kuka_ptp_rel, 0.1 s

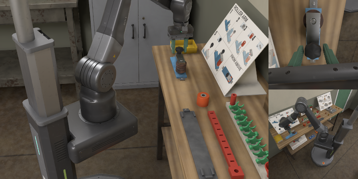R joints -17 40 83 0 57 133, 572 89 103, 0 -1 -100, -90 44 0, 47. Torso joints 473. Base. Camera -466 -988 888, 48 67 -56, 81 -59 -2

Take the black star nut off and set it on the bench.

PTP_REL {A1 0.00, A2 0.11, A3 -0.13, A4 0.11, A5 0.13, A6 0.68}
GRIP(7.4)
